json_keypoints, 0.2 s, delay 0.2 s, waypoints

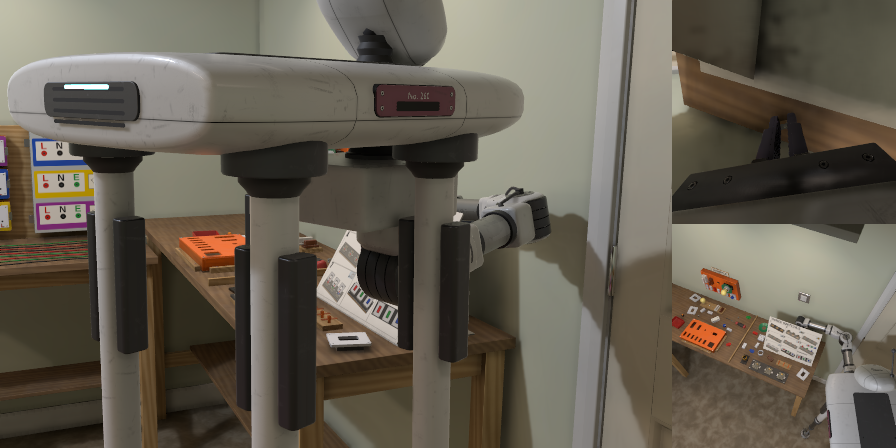R 758 265 879, -5 -22 -97, -9 97 -21, 11. Base. Camera -620 -678 1348, 72 68 -17, 69 -72 1
{"arm": {"points": [764.1, 291.2, 996.1, 759.8, 249.7, 882.5, 756.9, 280.0, 875.8]}, "base": [0.0, 0.0, 0.000]}

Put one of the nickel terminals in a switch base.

{"arm": {"points": [764.5, 292.5, 994.8, 745.8, 251.2, 882.7, 752.9, 278.3, 875.3]}, "base": [-0.2, 0.4, 0.000]}
